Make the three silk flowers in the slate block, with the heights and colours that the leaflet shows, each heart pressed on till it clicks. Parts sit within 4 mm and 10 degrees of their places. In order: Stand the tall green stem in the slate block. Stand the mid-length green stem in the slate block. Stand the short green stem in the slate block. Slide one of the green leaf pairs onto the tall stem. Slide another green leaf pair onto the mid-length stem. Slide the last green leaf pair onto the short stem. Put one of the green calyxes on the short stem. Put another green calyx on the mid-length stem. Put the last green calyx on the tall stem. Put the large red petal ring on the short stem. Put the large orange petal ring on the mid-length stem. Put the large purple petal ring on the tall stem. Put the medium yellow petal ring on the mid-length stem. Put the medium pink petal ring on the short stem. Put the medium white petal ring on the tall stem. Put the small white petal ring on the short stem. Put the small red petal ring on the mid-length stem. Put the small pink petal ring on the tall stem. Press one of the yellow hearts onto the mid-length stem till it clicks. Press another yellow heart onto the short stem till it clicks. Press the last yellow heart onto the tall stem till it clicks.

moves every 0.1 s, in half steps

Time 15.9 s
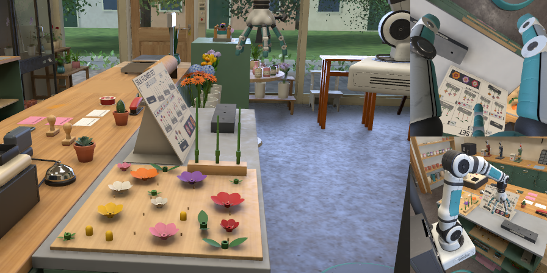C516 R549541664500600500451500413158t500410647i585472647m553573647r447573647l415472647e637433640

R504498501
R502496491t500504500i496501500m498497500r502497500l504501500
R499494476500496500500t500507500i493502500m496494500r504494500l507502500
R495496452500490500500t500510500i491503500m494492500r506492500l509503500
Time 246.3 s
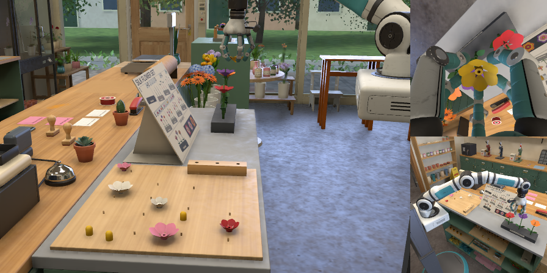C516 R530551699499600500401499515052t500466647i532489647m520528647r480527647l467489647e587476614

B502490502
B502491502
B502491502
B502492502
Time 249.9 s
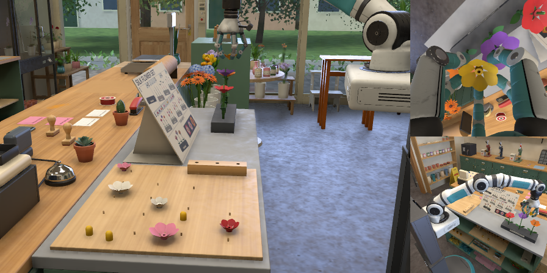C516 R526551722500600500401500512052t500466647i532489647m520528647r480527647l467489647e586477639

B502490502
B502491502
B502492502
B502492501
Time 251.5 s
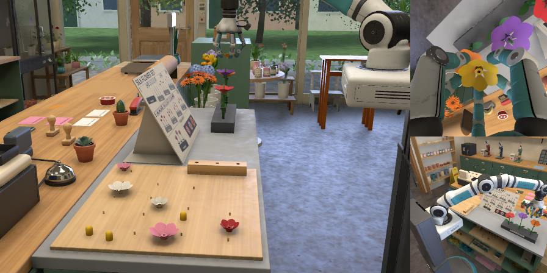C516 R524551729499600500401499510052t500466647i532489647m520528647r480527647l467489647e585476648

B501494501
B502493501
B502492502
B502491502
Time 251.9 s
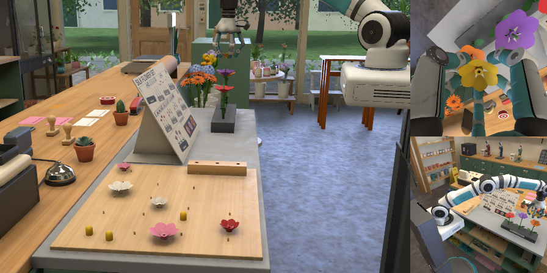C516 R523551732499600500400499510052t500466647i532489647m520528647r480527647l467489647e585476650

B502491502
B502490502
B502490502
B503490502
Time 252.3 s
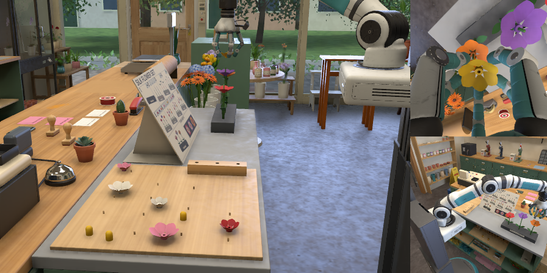C516 R523551736499600500400499509052t500466647i532489647m520528647r480527647l467489647e584476654

B503490502
B502491502
B502492502
B502493501
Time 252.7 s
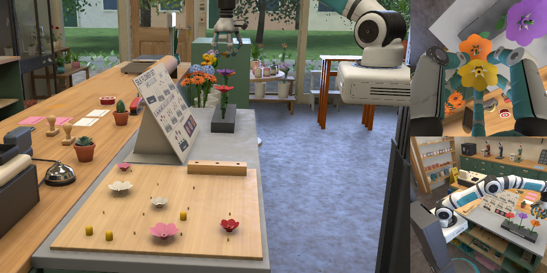C516 R522551739499600500400499509052t500466647i532489647m520528647r480527647l467489647e584476658

B501493501
B501495501
B501496501
hold
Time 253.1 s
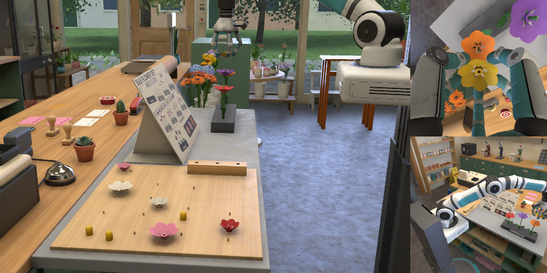C516 R521551741499600500400499509052t500466647i532489647m520528647r480527647l467489647e584476660

B500498500
B501497501
B501495501
hold
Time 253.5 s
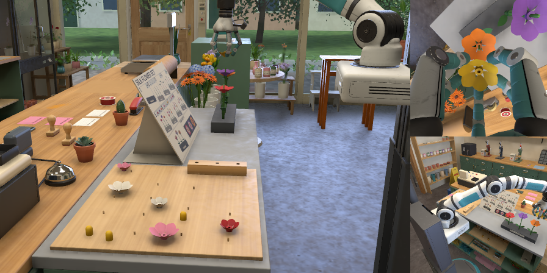C516 R521551742499600500400499508052t500466647i532489647m520528647r480527647l467489647e584476662

hold
hold
hold
hold
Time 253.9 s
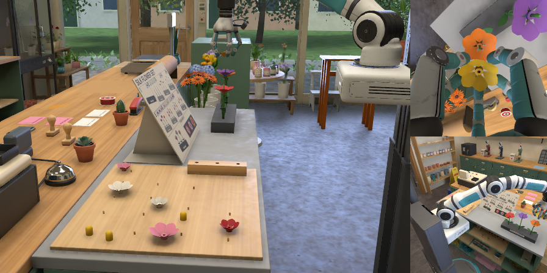C516 R521551742499600500400499508052t500466647i532489647m520528647r480527647l467489647e584476662

hold
hold
hold
R505506494
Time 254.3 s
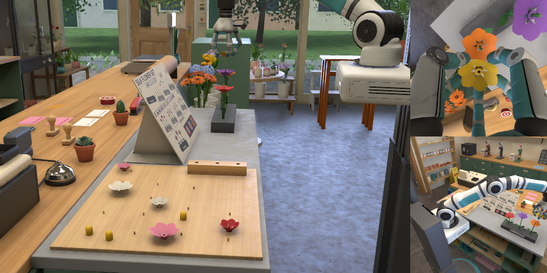C516 R521551742499600500400499508052t500466647i532489647m520528647r480527647l467489647e584476662

R509516489
R510526488
R510532488
R509536489
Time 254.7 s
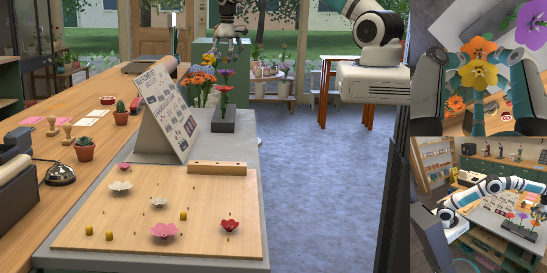C516 R523558740499600500400499508052t500466647i532489647m520528647r480527647l467489647e584474661

R506536492
R504528495
R501520496
R500514497
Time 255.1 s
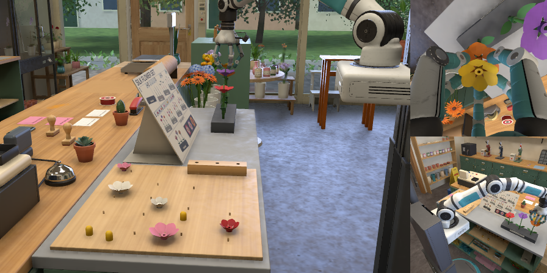C516 R523564740499600500400499508052t500466647i532489647m520528647r480527647l467489647e584475661

R503512497
R503512497
R503514497
R501512498
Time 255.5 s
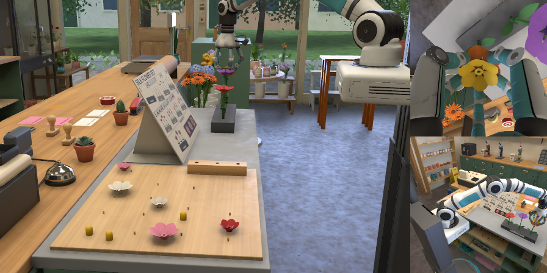C516 R523567740499600500400499508052t500466647i532489647m520528647r480527647l467489647e584476662

R501506498
R501502498
hold
hold
R503496497
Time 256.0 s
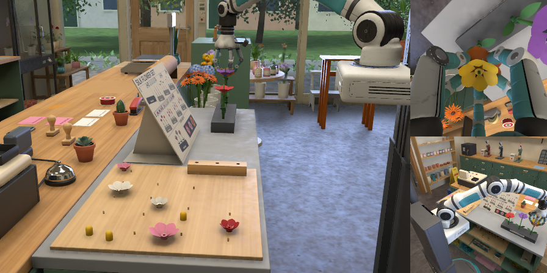C516 R523568740499600500400499508052t500466647i532489647m520528647r480527647l467489647e584477662

Rt500498500i502500500m501501500r499502500l499500500
Rt500495500i505499500m503504500r497505500l495499500
Rt500492500i507498500m505506500r495507500l493498500
Rt500494500i506498500r496505500
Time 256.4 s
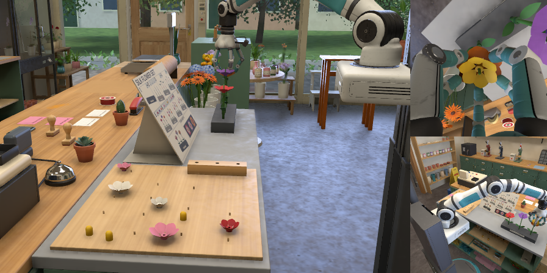C516 R523568740499600500400499508063t500460647i537488647m523532647r477532647l463488647e584477662

hold
hold
hold
hold
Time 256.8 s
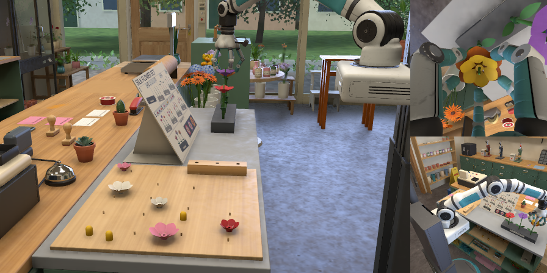C516 R523568740499600500400499508068t500458647i540487647m525534647r475534647l460487647e584477662

hold
hold
hold
R503476497m500501500l499500500
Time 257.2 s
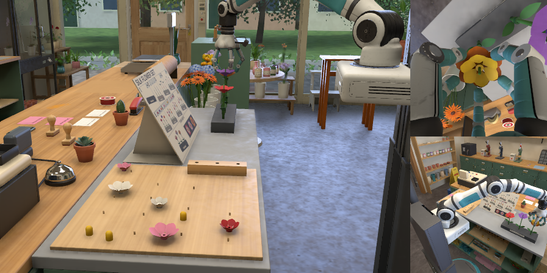C516 R523568740500600500400500508068t500458647i540487647m525534647r475534647l460487647e584477662

R502452494i501500500r500501500
R498436480500504500500
R496438458500508500500
R488446423500510500500
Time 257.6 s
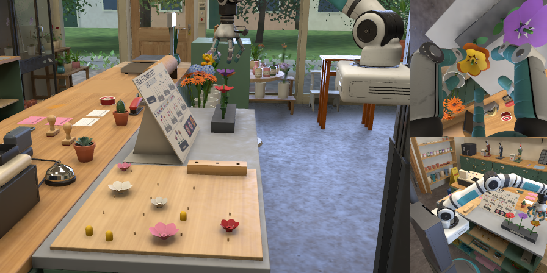C516 R522555734499600500401499512069t500458647i541487647m525534647r475534647l460487647e585470658

R483460391500514500500
R480476373500518500500
R479490367500520500500
R479500367498522499500
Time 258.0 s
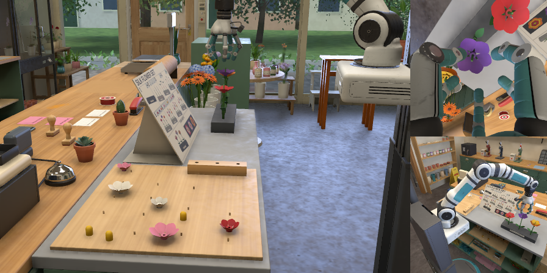C516 R517552706499600501403499526069t500458647i541487647m525534647r475535647l460487647e587454643

R479506367498524499500
R479510370497526500500
R479514370499528502500
R479518370499530502500
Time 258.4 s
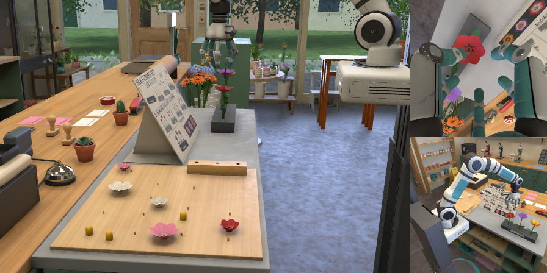C516 R512555678499600501411499545069t500458647i541487647m525534647r475535647l460487647e589446629

R481520368498530499500
R479520370498532499500
R478522371499532502500
R480524373499532502500
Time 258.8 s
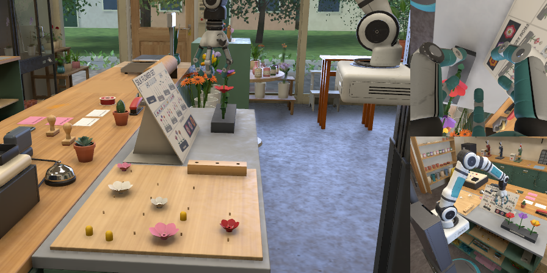C516 R507560650500600501424499565069t500458647i541487647m525534647r475535647l460487647e588443618

R481526371497534500500
R480528373497534500500
R480528373499534502500
R481530374499534502500
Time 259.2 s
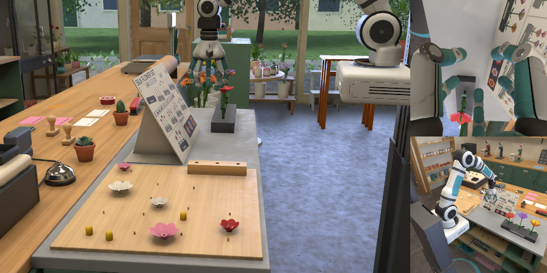C516 R502566621500600501443499582069t500458647i541487647m525534647r475535647l460487647e585443609

R481530374497534500500
R480532376497532500500
R479532374499532502500
R480532376499532502500
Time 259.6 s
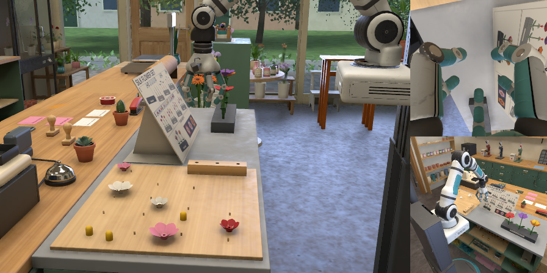C516 R498574594500600501465499594069t500458647i541487647m525534647r475535647l460487647e579447599

R480532376499530502500
R482534377497528500500
R482536377497528500500
R480536376499526502500
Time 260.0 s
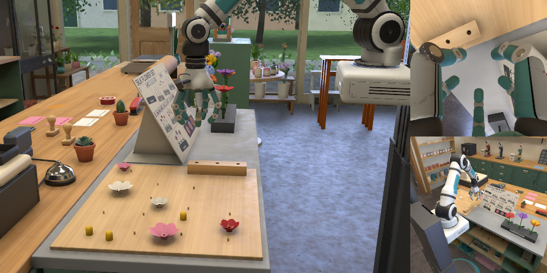C516 R493582566500600501486499599069t500458647i541487647m525534647r475535647l460487647e572454587

R480538376499524502500
R482538377499522502500
R482540380499520502500
R481540384499516502500
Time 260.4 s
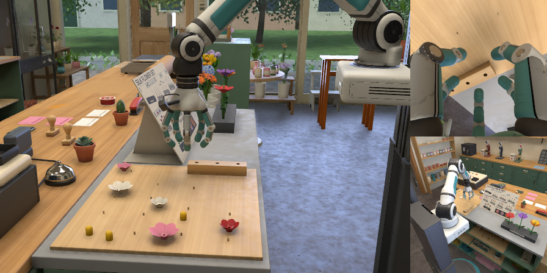C516 R488591539500600501502499600069t500458647i541487647m525534647r475535647l460487647e565466573

R484538396497512500500
R488532426497508500500
R494522457499506502500
R497510482
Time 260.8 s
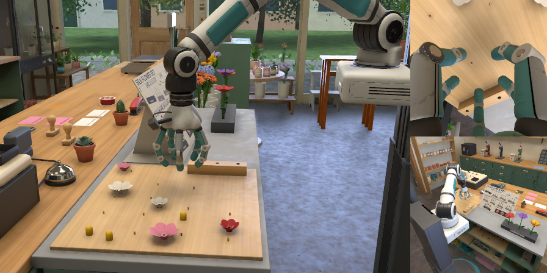C516 R486597524500600501508499600069t500458647i541487647m525534647r475535647l460487647e561477564

R501500496
hold
hold
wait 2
R502498504
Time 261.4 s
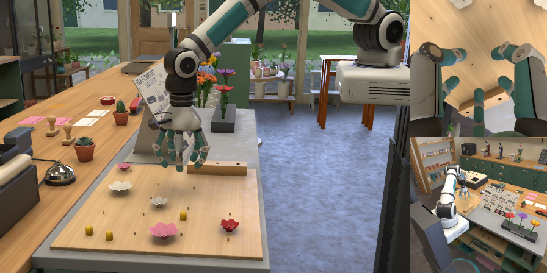C516 R486597524500600501508499600069t500458647i541487647m525534647r475535647l460487647e561478563

R502498507
hold
hold
hold
B500502500
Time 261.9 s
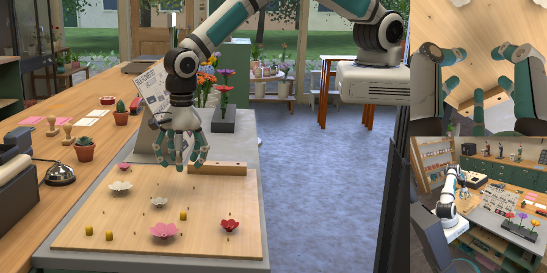C516 R486597525500600501508499600069t500458647i541487647m525534647r475535647l460487647e561478564

B499508500
B497516500
B496525500
B495534500
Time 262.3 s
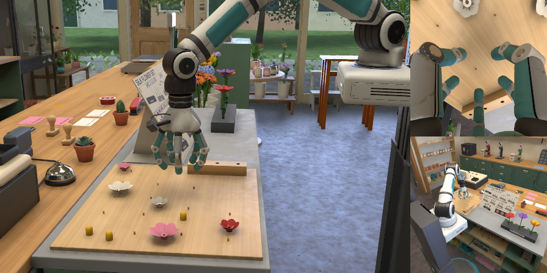C516 R485597520500600500508500600069t500458647i541487647m525534647r475535647l460487647e561478557

B494541499
B493546499
B492549500
B492551500
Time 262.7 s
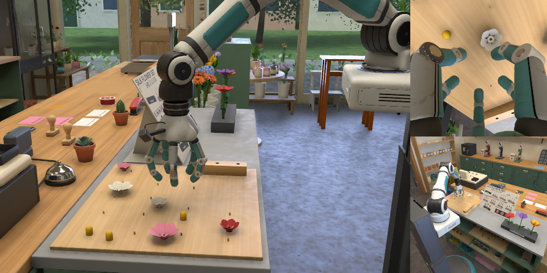C516 R484597499500600501508499600069t500458647i541487647m525534647r475535647l460487647e559478538

B492552500
B492550500
B493547500
B494543499
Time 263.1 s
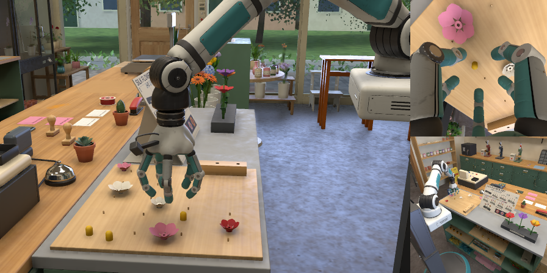C516 R482598479500600501508499600069t500458647i541487647m525534647r475535647l460487647e558478516

B494537499
B495529500
B497520500
B499511500
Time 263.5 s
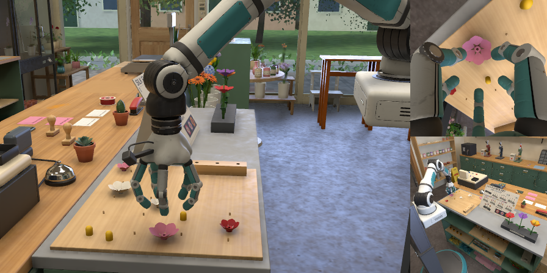C516 R481597465500600501508499600069t500458647i541487647m525534647r475535647l460487647e557477503

hold
hold
hold
hold
